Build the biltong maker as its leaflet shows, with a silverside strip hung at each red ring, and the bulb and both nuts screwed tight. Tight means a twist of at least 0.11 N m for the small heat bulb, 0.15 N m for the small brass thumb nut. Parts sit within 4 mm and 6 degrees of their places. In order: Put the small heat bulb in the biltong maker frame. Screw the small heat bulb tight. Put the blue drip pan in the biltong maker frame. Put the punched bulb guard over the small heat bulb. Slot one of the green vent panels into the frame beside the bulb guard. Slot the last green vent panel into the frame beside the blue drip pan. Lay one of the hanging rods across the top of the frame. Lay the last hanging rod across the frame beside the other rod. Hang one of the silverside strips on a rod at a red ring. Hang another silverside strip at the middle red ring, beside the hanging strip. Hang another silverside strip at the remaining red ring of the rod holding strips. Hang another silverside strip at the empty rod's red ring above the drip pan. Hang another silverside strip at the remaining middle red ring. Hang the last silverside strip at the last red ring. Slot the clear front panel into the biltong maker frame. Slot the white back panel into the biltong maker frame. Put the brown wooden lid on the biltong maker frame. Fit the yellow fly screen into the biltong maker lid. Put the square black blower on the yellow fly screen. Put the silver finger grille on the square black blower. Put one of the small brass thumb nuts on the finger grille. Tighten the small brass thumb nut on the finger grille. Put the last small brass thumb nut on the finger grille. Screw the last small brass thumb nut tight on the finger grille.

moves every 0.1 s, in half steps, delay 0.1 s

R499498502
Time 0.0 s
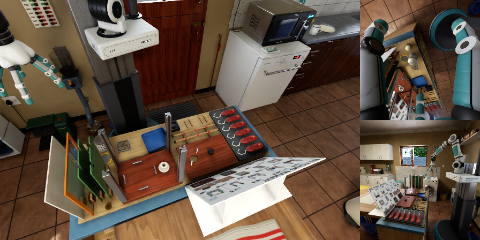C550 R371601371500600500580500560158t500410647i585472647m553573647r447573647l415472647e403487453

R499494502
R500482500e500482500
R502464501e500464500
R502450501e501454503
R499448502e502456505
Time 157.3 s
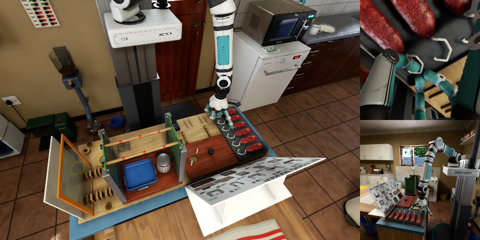C550 R553685414502600496406500465014t500485633i613463629m509512633r491512632l390464631e519526431

hold
R498500502
Rt500502500m499499500r500499501l498499498
Rt500505500m497496500r502497501
R496500500t500505500r502497501
Rt500505500m497496500r503497501
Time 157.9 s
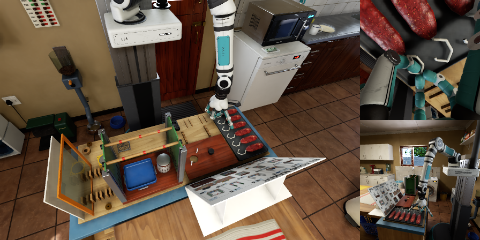C550 R553685415501600496406500465008t500488633i613463629m507510633r493510632l389464631e519527431

R494498499t500505500m496496500r503496500
Rt500505500m496495501r503496501
Rt500501498m499499498r501500499
R496500502t500504495i496501503m498498495r502499496l501500500
R496496502i494502505l503501503
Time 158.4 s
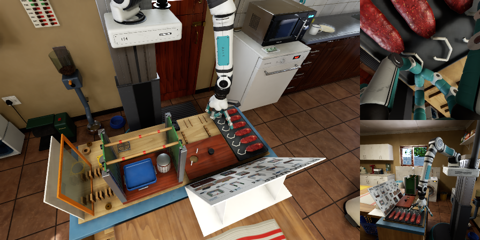C550 R552685414501600496406500465001t500491634i612463629m505506634r494506633l389464631e519527430

R496476500i494502505m498498497r502499498l504502504
R496452500i494502505l504501503
R502436502i494502505m498498498l505501503
R509432507i494502504l504501503
R521430510i494502504
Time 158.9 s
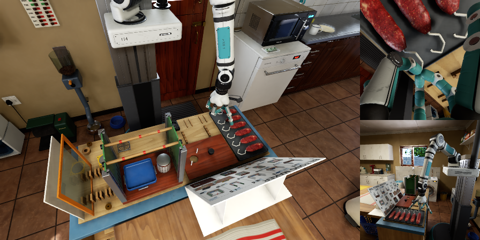C550 R552675414502600496406500465001t500491633i603466637m506506632r494507631l399467639e516519431

R531430514i494502504m498499499
R540434517i495502504m498500500r501500500
R548440519i495502503
R552450522
R552458522l497499498
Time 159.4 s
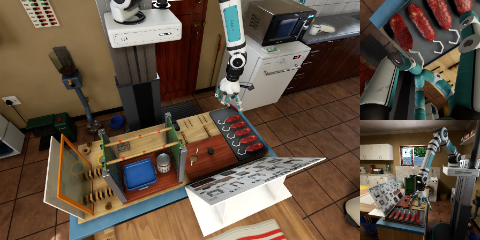C550 R563658419502600496406500465001t500491633i595469642m506506631r495506631l400467640e513508437

R548468519
R542476517
R535482514
R529484513
R515478508500500498500t500505495i501500500m499500501r501500501
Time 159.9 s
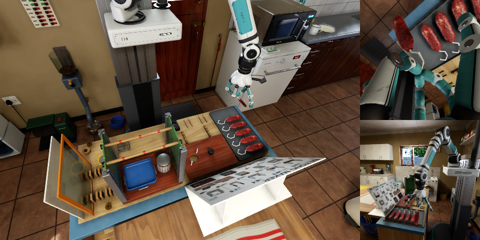C550 R575652423501600496406500465001t500492633i594469643m506506631r494506631l398466638e514508442

R502468504
R494458499
R488458499
R490470499t500505495i498501501m498500500r501499500l501501501
hold
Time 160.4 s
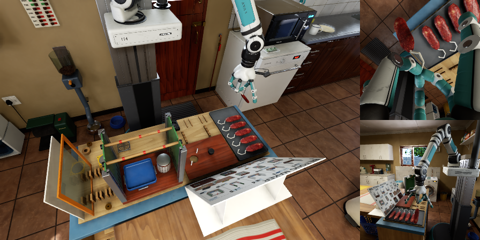C550 R576643423502600496406501465001t500492633i595469643m506506632r495507632l397466638e511503443

hold
Ri498500501l501500501
R494496497
R478484481i498501501m498499499r501499499
R458468463
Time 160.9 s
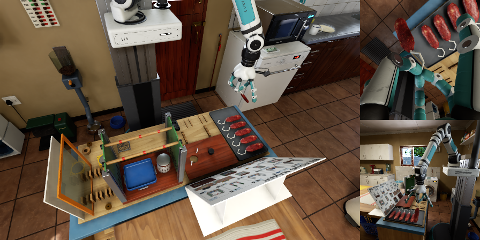C550 R575643423502600496406500465001t500492633i592470644m505507633r494506632l399467639e511502443

R441456449502500500500i498501501l501500501
R432450442
R429448438
R429448436500500500500
R429448436
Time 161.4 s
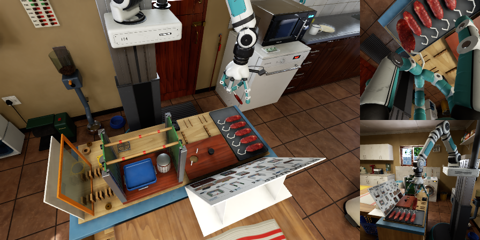C550 R559631408502600497406501465001t500492633i590471645m505507632r494506632l401468641e499491437

R427448435
R427448437
R429446438
R429446438502498502500
R429446438
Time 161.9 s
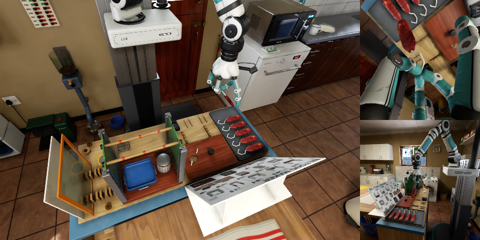C550 R540617390502600498406501465001t500492633i590471645m505507632r494506632l402468641e484481433

R429446438
R429446438
R428444440
R428444440
R428448440t500505494i499500500m499500500
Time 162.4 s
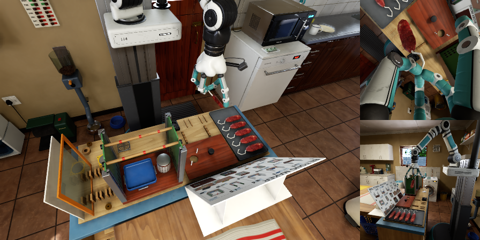C550 R522603373502600499407501464001t500492633i590471645m505507632r494506632l402468641e470474432

R427452437
R425456435
R423462433
R421468433
R419474431502500502500
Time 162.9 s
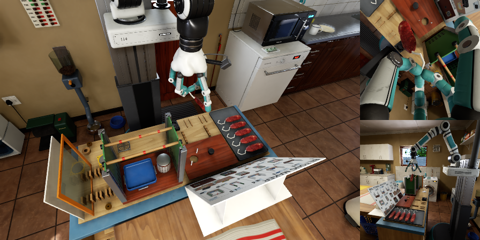C550 R503592356502600499407501464001t500492632i589471645m505507632r494506632l402468641e460472430

R417480430
R417484430
R419484433
R421484435
R430486442
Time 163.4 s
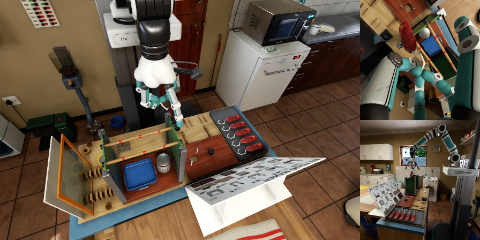C550 R481587337501600500407501464001t500492632i589471645m505507632r494506632l402468641e454474423

R441488451
R456490465500500502500
R468492476
R483496490
hold
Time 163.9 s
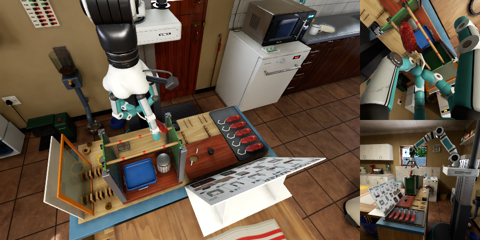C550 R469585326500600500407500464001t500492632i589471645m505507632r494507632l402468641e450477416

hold
hold
hold
hold
R500498502
Rt500505496m499498500r503499499
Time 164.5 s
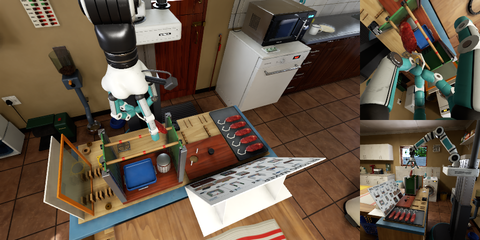C550 R469585326500600500407500464001t500492632i589471645m505507632r494507632l402468641e450477416

hold
hold
R473486493500496502500
R447474484497494506500
R436468481497492510500
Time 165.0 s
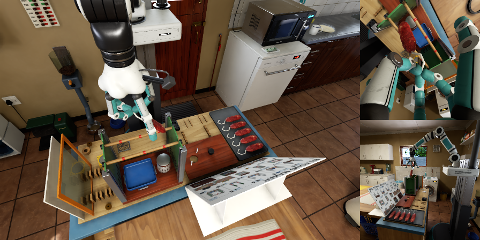C550 R466583325499600499407499462001t500492632i589471645m505507633r494507632l402468641e450477416

R438470483497492510500
R451476486497492508500
R465484492497494506500
R482490496
hold
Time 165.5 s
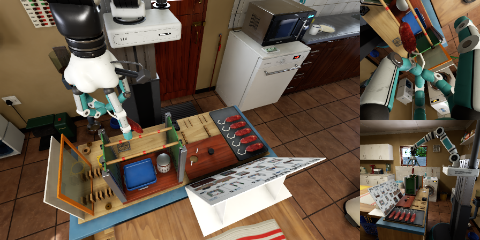C550 R453577321492600496410492457001t500492632i589471645m505507633r494507632l402468641e446477417

hold
hold
R500538504502506502500
R502578504504510504500
R502598502504508502500
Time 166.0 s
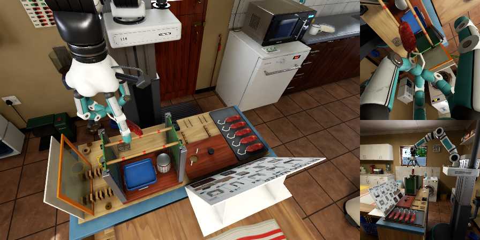C550 R453583321491600498409491459001t500492632i589471645m505507633r494507632l402468641e446477415

R500594502
R498588504
R497578506
R497560506
R497542506
